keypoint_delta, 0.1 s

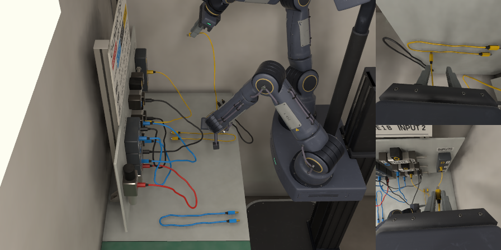R 27 968 1460, -49 85 16, 6 -16 99, 13. L 114 1379 1377, 1 75 66, -100 -3 5, 40. Base. Camera 1466, 0 71 71, 100 0 0

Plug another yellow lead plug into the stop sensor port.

R500500500501498514499502488 L511522525513515486513506486 B500500500
